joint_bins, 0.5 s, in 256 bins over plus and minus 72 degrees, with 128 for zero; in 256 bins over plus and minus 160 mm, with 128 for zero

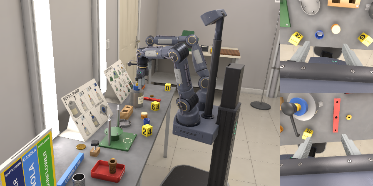R joints -11 31 13 69 -25 89 9, 515 -143 1072, 0 0 -100, 26 -97 0, 70. L joints -11 7 5 100 -20 79 -145, 392 197 1052, 0 0 -100, 25 -97 0, 75. Torso joints 466. Base. Camera -444 1761 1667, 45 -82 -35, -87 -49 3

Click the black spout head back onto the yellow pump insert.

done
